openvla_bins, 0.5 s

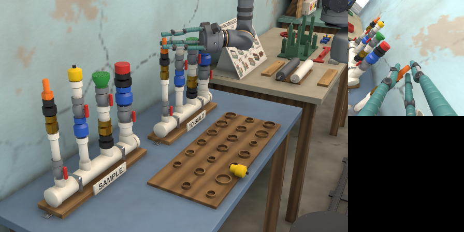R -31 -262 1394, -97 9 -23, 2 -89 -45, 35. Base. Camera 1504, 0 -90 -43

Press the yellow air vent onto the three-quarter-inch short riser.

155 129 133 133 133 121 69 128 128 128
